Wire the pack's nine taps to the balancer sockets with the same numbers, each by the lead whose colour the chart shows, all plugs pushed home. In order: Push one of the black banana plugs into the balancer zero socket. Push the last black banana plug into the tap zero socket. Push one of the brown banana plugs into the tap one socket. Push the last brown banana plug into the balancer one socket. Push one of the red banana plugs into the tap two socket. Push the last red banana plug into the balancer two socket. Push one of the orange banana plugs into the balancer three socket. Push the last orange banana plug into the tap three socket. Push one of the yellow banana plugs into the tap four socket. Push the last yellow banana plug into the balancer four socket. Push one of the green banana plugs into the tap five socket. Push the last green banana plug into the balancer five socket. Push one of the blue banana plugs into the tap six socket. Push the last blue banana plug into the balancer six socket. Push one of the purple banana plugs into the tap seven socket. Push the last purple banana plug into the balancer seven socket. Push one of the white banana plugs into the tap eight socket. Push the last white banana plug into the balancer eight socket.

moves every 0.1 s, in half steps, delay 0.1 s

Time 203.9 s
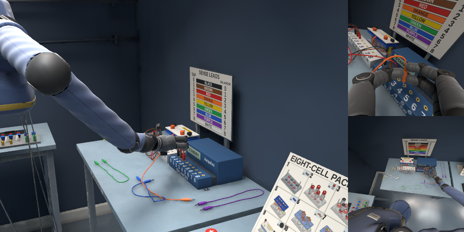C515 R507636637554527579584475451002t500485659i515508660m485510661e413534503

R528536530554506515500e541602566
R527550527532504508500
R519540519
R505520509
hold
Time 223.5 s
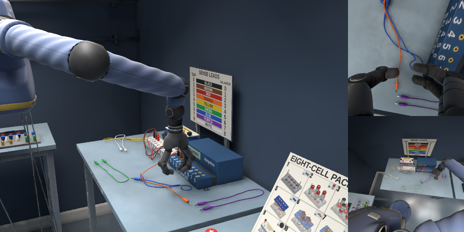C515 R502652600501600500582500557027t500474658i515523660m485524660e436528523

R529466420496506499500t500501499
R535494409496508499500t500505497i500495498m500496498e485488482
R534522411497508499500t500500499i500499500m500499500
R528540424497506499500t500504499i500496499m500496499
R517554445497504499500t500499502i500502501m500502501
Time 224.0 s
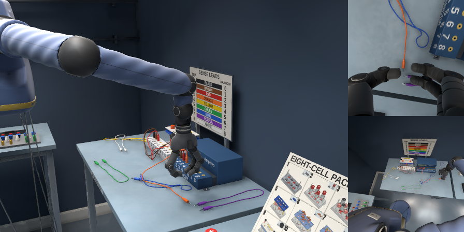C515 R510650578501600498585501552020t500477657i515520659m485520659e431524517

R508556468
R500534487
R497510497
hold
hold
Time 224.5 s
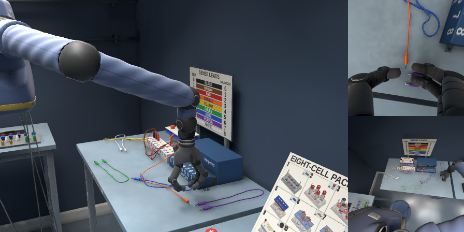C515 R512659572501600497586501551022t500477658i515521660m485522660e431527517

R490510514499502498500
R486526526
R485538529501500497500
R487542522
R490540512
